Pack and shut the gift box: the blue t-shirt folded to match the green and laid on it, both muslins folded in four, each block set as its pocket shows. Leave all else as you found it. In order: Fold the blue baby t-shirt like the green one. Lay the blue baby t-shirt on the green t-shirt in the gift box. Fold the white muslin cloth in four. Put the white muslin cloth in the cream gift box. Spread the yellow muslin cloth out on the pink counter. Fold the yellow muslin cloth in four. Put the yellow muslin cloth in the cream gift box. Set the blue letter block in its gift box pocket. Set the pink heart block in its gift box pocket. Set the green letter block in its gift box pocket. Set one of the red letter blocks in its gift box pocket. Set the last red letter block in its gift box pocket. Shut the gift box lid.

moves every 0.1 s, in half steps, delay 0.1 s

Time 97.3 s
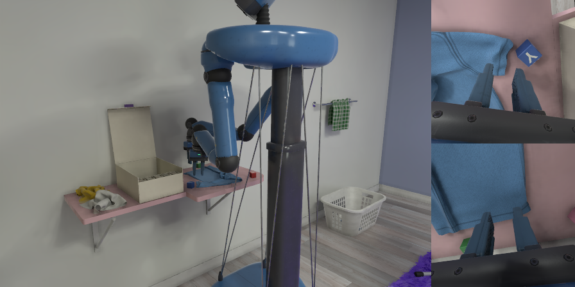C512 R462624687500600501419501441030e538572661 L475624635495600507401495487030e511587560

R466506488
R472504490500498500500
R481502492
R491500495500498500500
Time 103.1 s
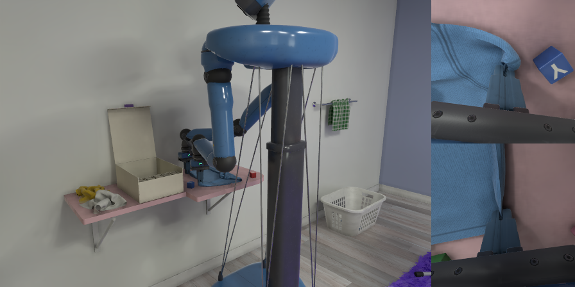C512 R456639688500600500420500440003e532567662 L477639639500600500402500479003e509588564

R506490499494500508500 L507476504509496508500
R506488499494500508500 L507472504511494509500
R506488499494500508500 L510472503512494507500
R506488502495500509500 L510474503511494506500
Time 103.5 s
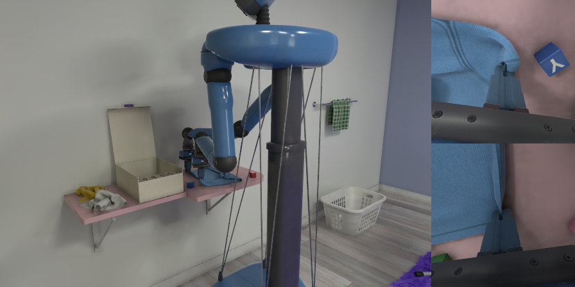C512 R456637688495600496420493440003e536570663 L478633641494600507403496475003e509587560

R506490502495500509500 L512476505509492505500
R506492502494500508500 L512476507509490505500
R507492504494500508500 L515478510509490505500
R509492505494500508500 L518480512509488505500
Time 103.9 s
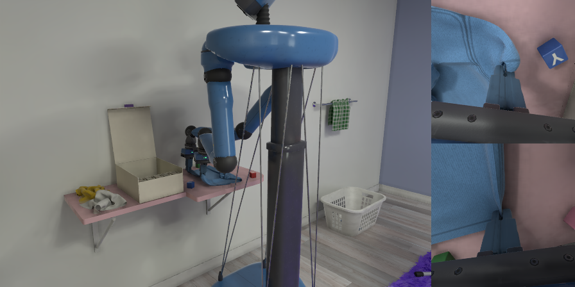C512 R457635689488599491421486440003e540572664 L481628642490598514405494469003e508586557

R509490505494500508500 L521480512509486502500
R509490505494500508500 L523482513509484502500
R511494506494500508500 L523486513507484501500
R511494506495500506500 L523488513506484499500
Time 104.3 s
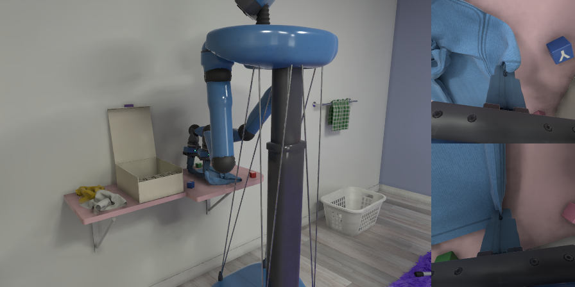C512 R459633691483598487422478441003e543574665 L485623645486597519409495458003e506586557

R511494506496500507500 L524492515504484498500
R511496506495500509500 L524494515503484497500
R511496506494500508500 L524494515503482497500
R511496506494500508500 L526494516504482495500
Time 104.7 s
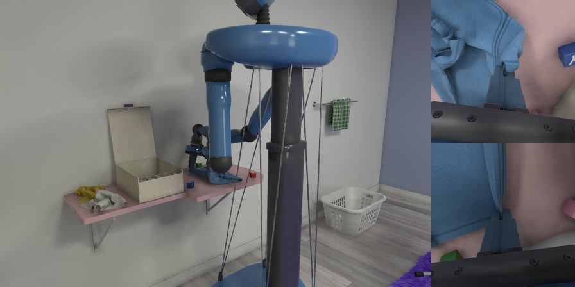C512 R461632692477596483424472442003e547576665 L490622649485597520415497447003e503587560

R511498506494500508500 L526496516504482495500
R511498506494500508500 L526498516501482496500
R511498506494500508500 L524500515501484496500
R511500506494500508500 L523502513501484496500
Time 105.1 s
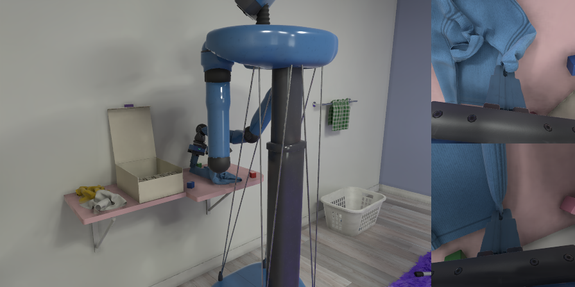C512 R463631694472593478425464444003e550578666 L495621652485597519423501436003e502588564

R509502505495500509500 L523506513498484493500
R509502505495500509500 L523510513496484492500
R509502505494500508500 L520512514495486493500
R509504505495500506500 L518514512495486493500
